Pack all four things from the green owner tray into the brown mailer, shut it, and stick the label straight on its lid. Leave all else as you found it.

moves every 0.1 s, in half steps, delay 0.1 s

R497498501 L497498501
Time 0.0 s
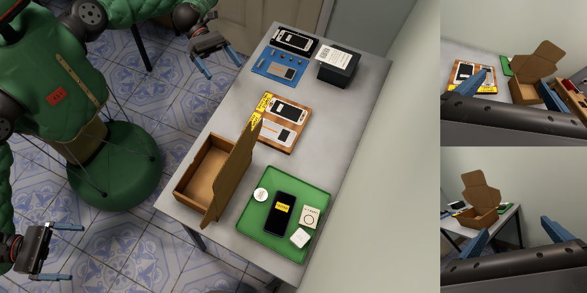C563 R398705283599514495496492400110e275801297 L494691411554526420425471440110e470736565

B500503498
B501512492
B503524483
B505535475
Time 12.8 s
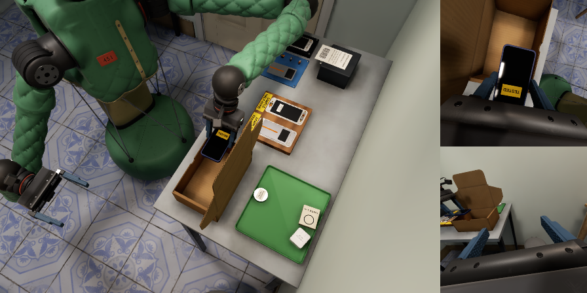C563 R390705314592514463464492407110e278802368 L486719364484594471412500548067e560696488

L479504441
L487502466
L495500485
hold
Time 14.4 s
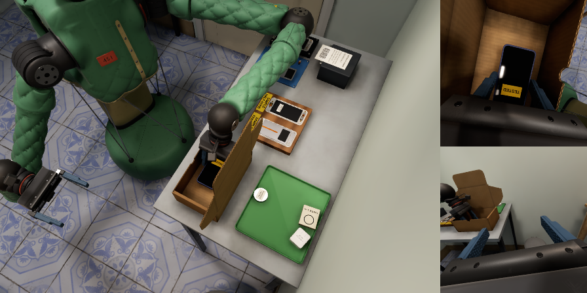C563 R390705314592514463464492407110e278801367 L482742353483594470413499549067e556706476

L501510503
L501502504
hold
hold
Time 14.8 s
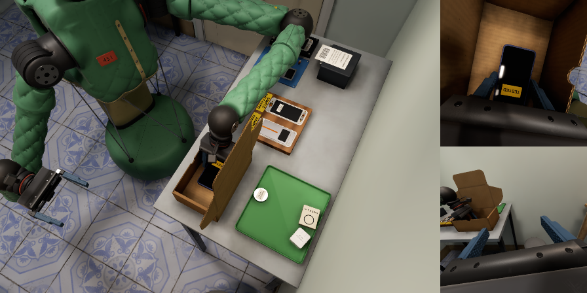C563 R390705314592514463464492407110e278801368 L482745353483594470413500549067e556708476

hold
L499498502500500500510
L499498502500500500507
hold
L501496503
hold
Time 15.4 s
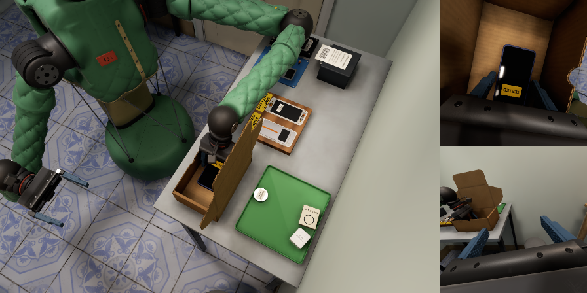C563 R390705314592514463464492407110e278801368 L482745353483594470413500549074e556708476

hold
L499486502
L499466502
L501442504496500499500
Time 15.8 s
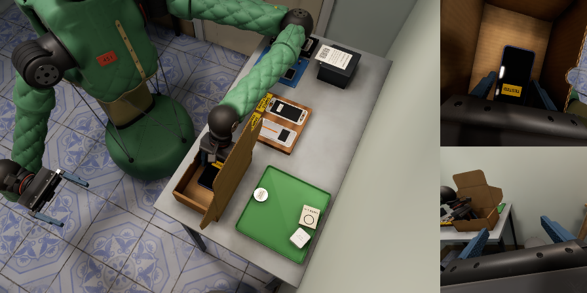C563 R390705314592514463464492407110e278802368 L482743353483594470413500549074e556708476

L504420508490504498500
L513412524484508496500
L525418549479512493500e520472567
L536434571476514491494
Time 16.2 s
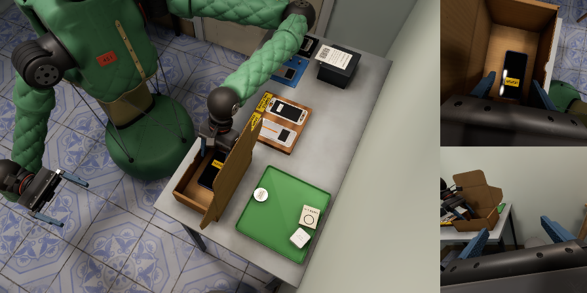C563 R390705314592514464464492407110e279801368 L484727356484591463415506552074e558702480

L543448581477518492500
L550462586481520493500
L552476587484522492494
L560490586486524491500
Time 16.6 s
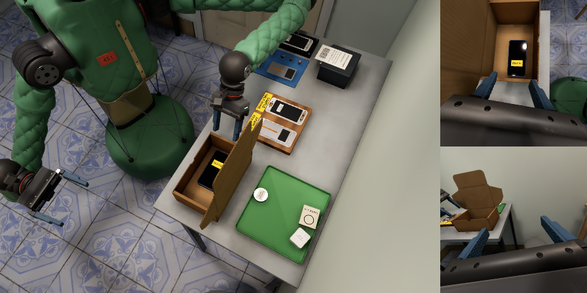C563 R390705314592514463464492407110e278802367 L495716376483585449425522562061e562701511

L567502579490526492494e499512621
L572514566494528494500
L579526548496528492500
L583528517498528493500
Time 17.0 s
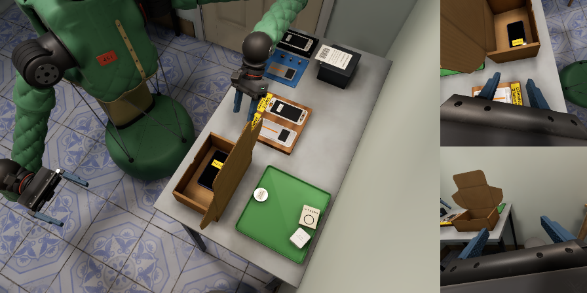C563 R390705314592514463464492407110e278802368 L508718389479583448439530573055e562703530

L584522486500528494500
L573510456502530494500
L559500430503532497500
L542496413507534498500e507500381
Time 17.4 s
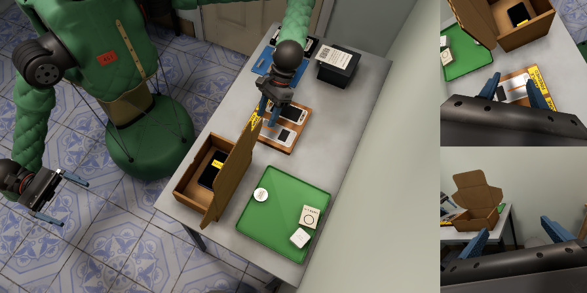C563 R390705314592514463464492407110e278802368 L526723384471584454458532585055e561707532

L521498408510534497500
L501502403511536498500
L486510408513534500500
L479514412514532503500
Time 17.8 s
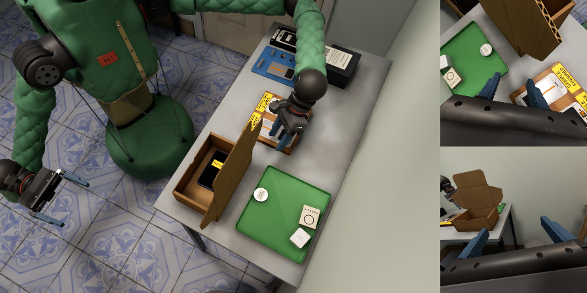C563 R390705314592514463464492407110e279802367 L530724364461587470482525595055e562707506

L475518416513532505500
L472520424515532505500
L468522429516532508500
L465522432518530509500
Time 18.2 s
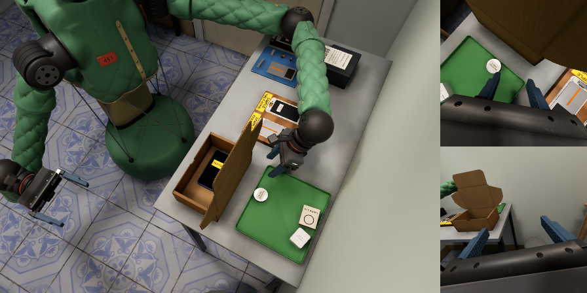C563 R390705314592514463464492407110e278802367 L525728345452587491505513599055e557707478

L466522441518526509500
L471518451516524508500
L480514467511516506500
L487506483506510502500
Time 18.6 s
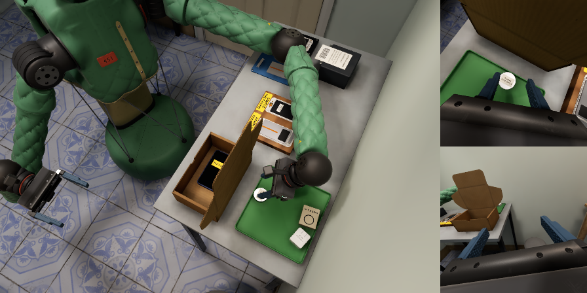C563 R390705314592514463464492407110e278802367 L518733333446583512524501597055e547708453

L498500495502504501500
hold
hold
hold
L499510502
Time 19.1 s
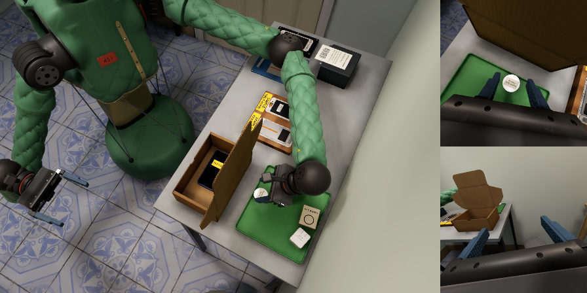C563 R390705314592514463464492407110e278802367 L517734331446583515527500596055e544708448

L499524502e494510494
L501536504
L502536505498500499500
L501532504
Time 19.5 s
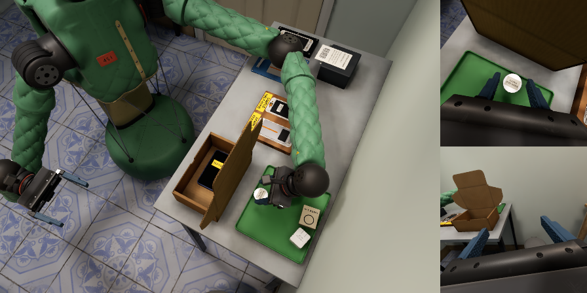C563 R390705314592514463464492407110e278801368 L517739331446583515526500596055e544709448

L499516502
L499506502
hold
L499498502500500500497
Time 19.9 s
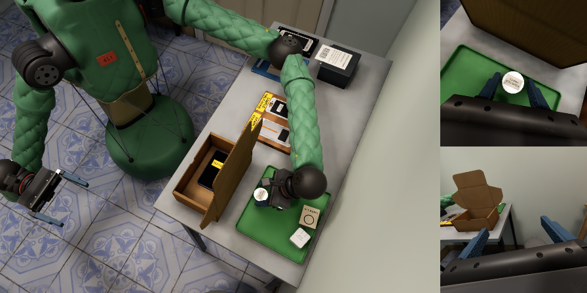C563 R390705314592514463464492407110e278801368 L517744331446583514526501596055e544712449

L499498502500500500497
L499498504500500500497
L501496504500500500497
L501496503500500500497
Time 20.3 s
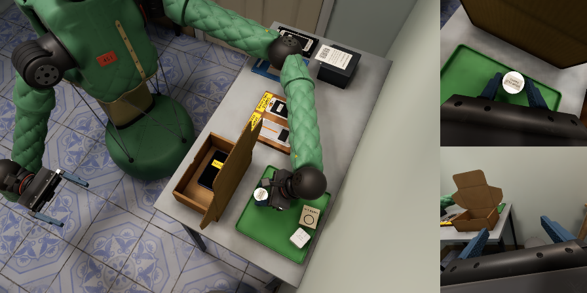C563 R390705314592514463464492407110e278801368 L517744331446583514526500596052e544712449

L499496502500500500497
L499498502500500500497
L501498503500500500497
L501496503500500500497
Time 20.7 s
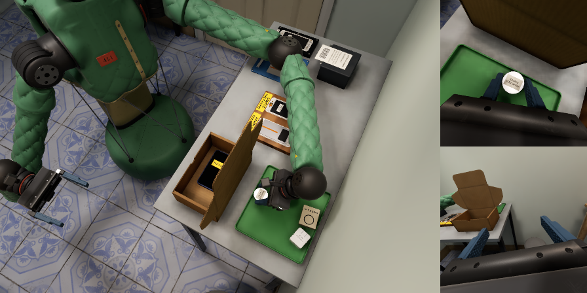C563 R390705314592514463464492407110e278801368 L517744331446583515526500596046e544712449

L499496504498500499497
hold
L501498503500500500497
L499498502500500500497
